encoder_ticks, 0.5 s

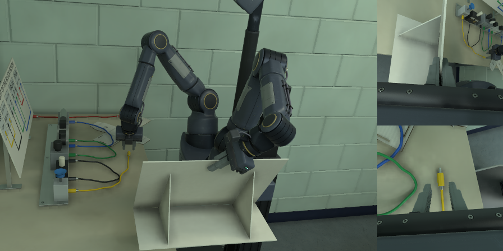R joints -16 45 3 113 127 -59 162, 384 -173 906, -7 -43 -90, -99 16 0, 30. L joints 34 -7 -39 91 31 93 111, 241 489 1202, 56 -43 -71, -3 -87 50, 3. Torso joints 565. Base. Camera 612 1435 1788, -26 -87 -42, -96 24 10
1865,2562,2082,3331,3495,1376,3888,30,2431,1965,1603,3082,2400,3107,3311,3,565,0,0,2048

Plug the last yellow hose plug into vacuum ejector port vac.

1886,2615,2045,3344,3442,1445,3928,31,2432,1966,1601,3080,2402,3111,3312,0,565,0,0,2048
